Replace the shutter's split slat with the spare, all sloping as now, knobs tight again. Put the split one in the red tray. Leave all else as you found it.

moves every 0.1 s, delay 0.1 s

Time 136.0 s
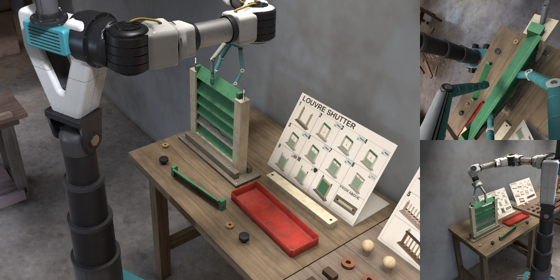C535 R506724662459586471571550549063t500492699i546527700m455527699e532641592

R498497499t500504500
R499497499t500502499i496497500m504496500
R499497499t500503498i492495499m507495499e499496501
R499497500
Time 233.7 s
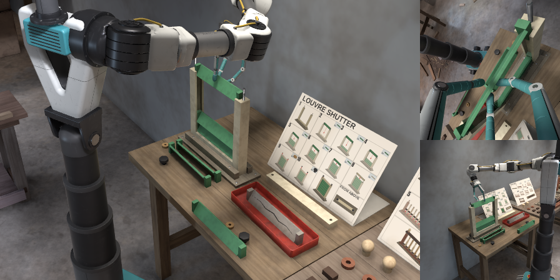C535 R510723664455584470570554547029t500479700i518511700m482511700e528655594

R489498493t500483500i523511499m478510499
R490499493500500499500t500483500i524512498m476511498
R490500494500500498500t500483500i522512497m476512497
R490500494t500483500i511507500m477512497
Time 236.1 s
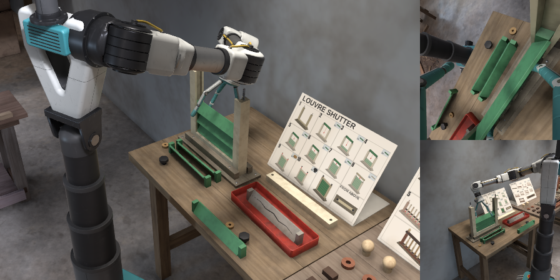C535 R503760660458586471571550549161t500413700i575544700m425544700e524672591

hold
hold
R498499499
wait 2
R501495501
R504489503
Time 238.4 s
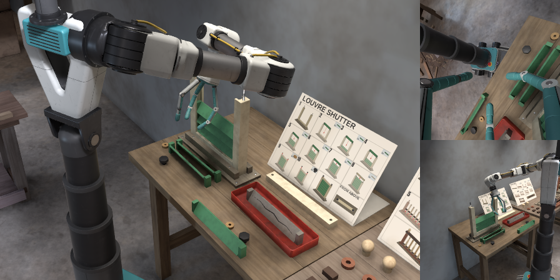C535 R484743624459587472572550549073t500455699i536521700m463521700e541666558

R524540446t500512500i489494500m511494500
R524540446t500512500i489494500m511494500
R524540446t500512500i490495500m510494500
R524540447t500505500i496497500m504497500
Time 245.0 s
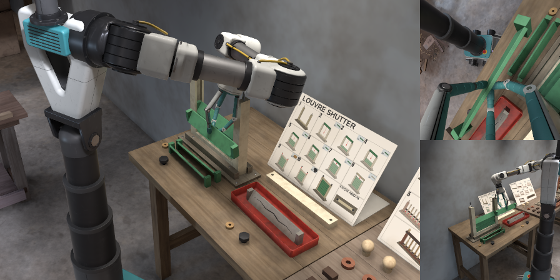C535 R503742617465591478574541553002t500489699i505504697m496504698e544661541

R493455553e497490543
R492455553503500499500e496486544
R492455553502501498500
R492455553503501498500
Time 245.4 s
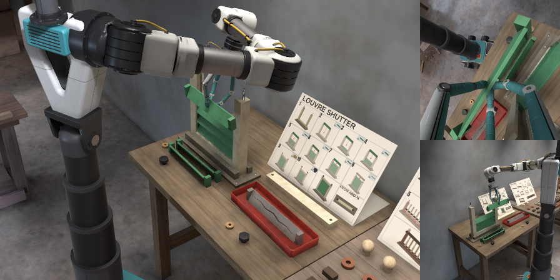C535 R502728634467592481575538554002t500489699i504503698m496503698e544658556

R493456552
R497460551503500498500t500516494i485490492m516490492
R503467549502500498500
R514482542
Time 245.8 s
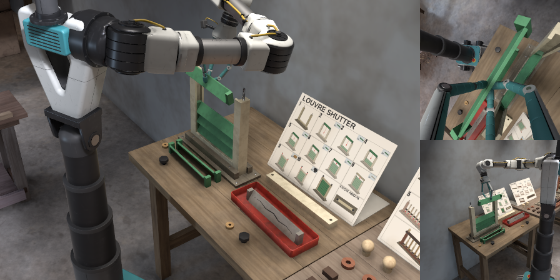C535 R501714652468593484576535555002t500489699i504504698m496504698e540653572

R522496533
R523506522
R517509513
R509506506
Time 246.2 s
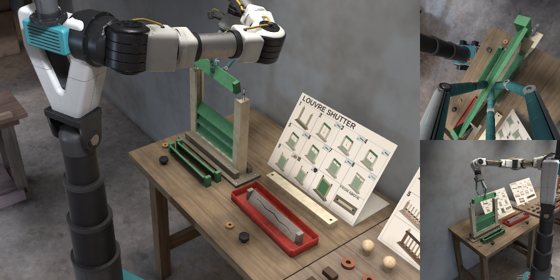C535 R508713663469594484576535555002t500489698i504504698m496504698e536651582

R503503502
hold
hold
hold
hold
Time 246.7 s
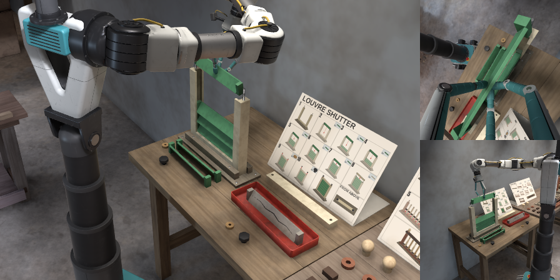C535 R509714664469594484576534555002t500489698i504504698m496504698e535652583

hold
hold
R498498499
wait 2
R499503500
R499507501500501499500
R499509501
R499508500
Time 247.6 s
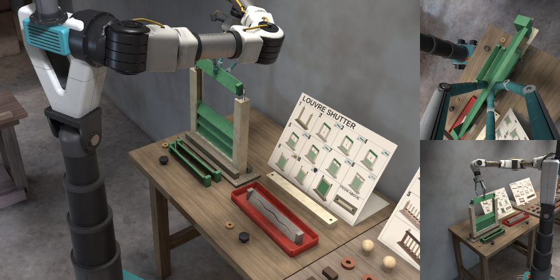C535 R509715664469594484576534555002t500489698i504504698m496504698e535652583

R498505499500501500500
R497502498
R499503499499501503500
R500504500498501505500
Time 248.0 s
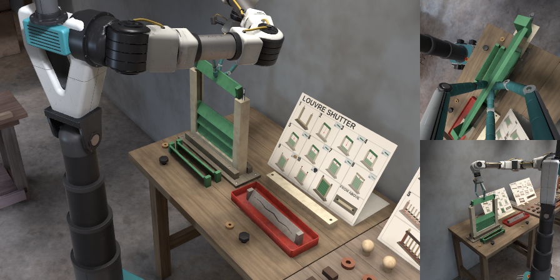C535 R509718664469594485577534554002t500489698i504504698m496504698e535653583

R501504499
R501503498
R500502498498500500500
R499503499497500498500
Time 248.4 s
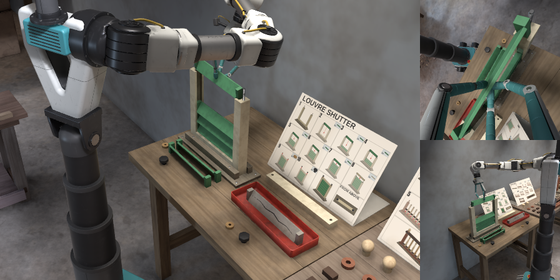C535 R510720664465592483576538553002t500489698i504504698m496504698e535654584

R497503500497499498500
R497502500497498499500
R499502500495498502500
R501504502493499506500
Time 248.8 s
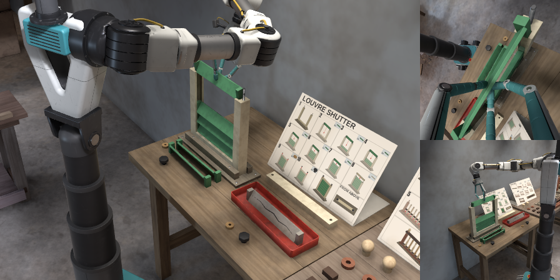C535 R510721664467592480576539552002t500489698i504504698m496504698e534654586

R502506503492500508500
R502506503492500509500
R501503502495500507500
hold
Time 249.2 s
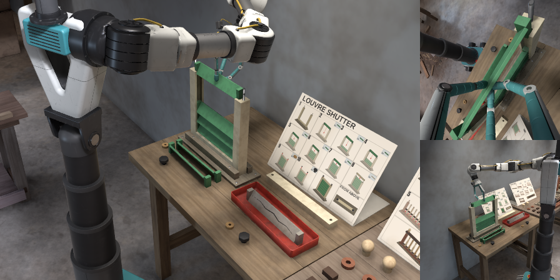C535 R510722664460587472572549549002t500489698i504504697m496504698e529655592

hold
hold
hold
Rt500512496i489492495m512492495
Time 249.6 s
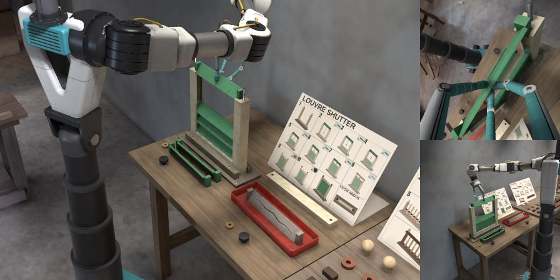C535 R510723664456585470570553548002t500489698i504504697m496504698e528656594

R497499499t500504499i496497499m504497499e500495503
R497498499t500499500i501500500m499500500e501491501
Rt500499500i501500500m499500500
Rt500498499i502500499m498500499
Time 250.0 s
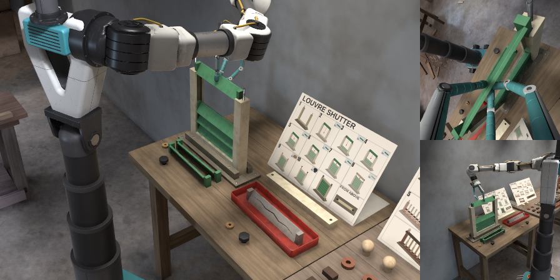C535 R510723664457585470570553548004t500488699i505505698m495505698e528654594

Rt500498500i502501500m498501500
Rt500497500i503501500m497501500
Ri503501500m497501500
Rt500500499
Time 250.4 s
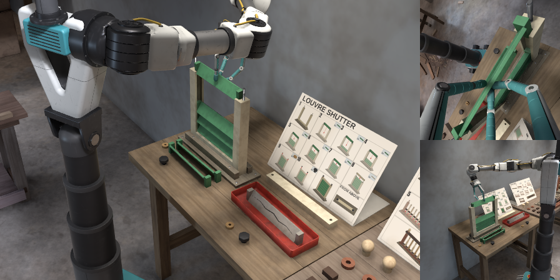C535 R510723665457585470570553548010t500486699i507506698m493507698e528653594

Rt500501500
Ri500499500
Rm500499500
hold
Ri499499500m501499500
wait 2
R495499497t500495500i507503500m493503500
R493498495t500488501i515507501m485506501
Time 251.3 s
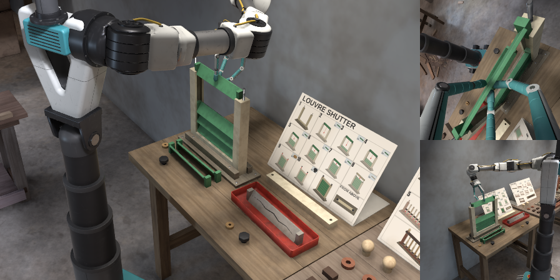C535 R510723665457585470570553548012t500485699i509507698m491507698e528653594

R491498494500500499500t500483501i523510501m477510501
R491498493t500482500i526512500m473512500
R490499494501500499500t500482500i518510500m472513498
R490500494t500483500i512508500m473514497
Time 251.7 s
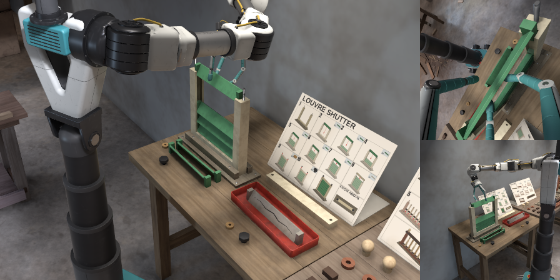C535 R508723663457585470571552548065t500465699i535520699m464520699e530654593

R490500494t500483501i512507501m478512498
R490500494t500483500i517508500m492506501
R490501494501500499500t500483500i521509500m498503503
R489501494t500483499i523510498m497503502
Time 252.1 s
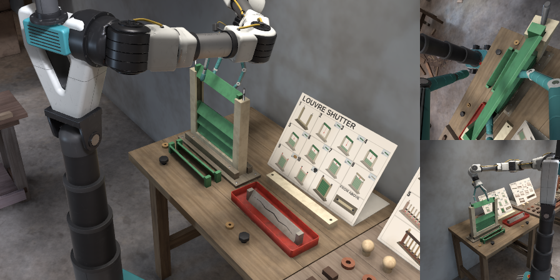C535 R505723661458586471571551548112t500442700i553532699m441534698e531654590

R489501493t500483500i519510499m490505502
R490503494500500499500t500483500i510506500m484506501
R494508495t500485500i505504501m482506500
R496516497i501501501m486504499
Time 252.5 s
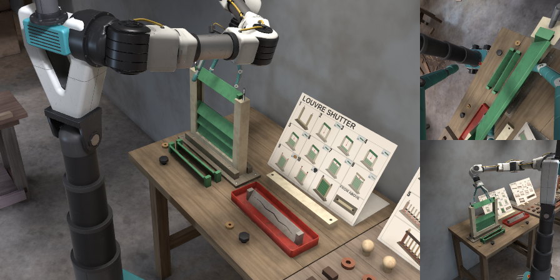C535 R502724659459587472571550549154t500420700i574543699m428543700e532655588

R498525499500500500500m492502499
R499533500m502499500
R500538500m506497500
R500540500m507497500
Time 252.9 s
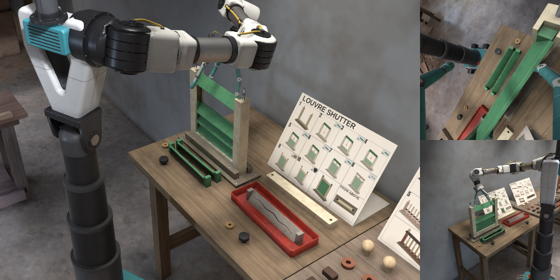C535 R502733659459586471571550549165t500414700i575544699m420546699e531659588

R499537500m504498500
R499533500
R500525500e494508505
R500517500
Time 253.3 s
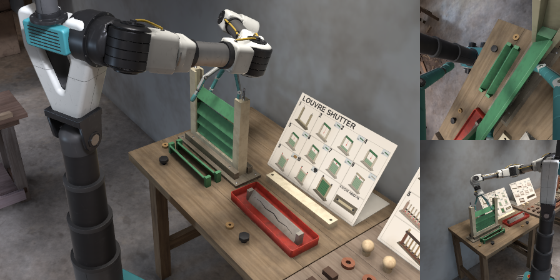C535 R503745659459586471571550549161t500414700i575544699m425543699e529665589

R500510501
R499507501
hold
hold
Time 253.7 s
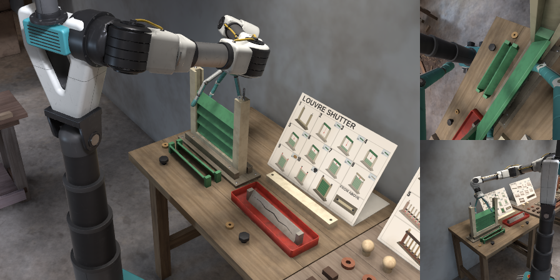C535 R503750660459586472571550549161t500414700i575544699m425543699e527666590

hold
R499499499
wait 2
R501494501
R504489503
R508480506
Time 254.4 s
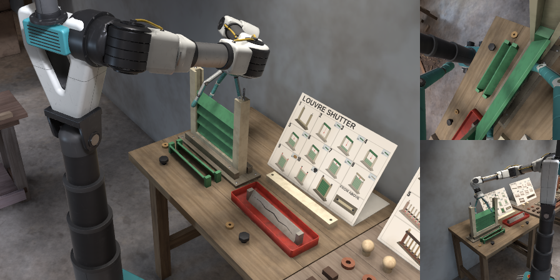C535 R503749660459587472571550549160t500414700i575543699m425543699e527666590

R511473508501499500500t500503500i497498500m503498500
R509463507504494500500t500508500i492496500m508495500
R502459503508487500500t500512500i489494500m511494500
R487462492516473499500t500512500i490494500m511494500
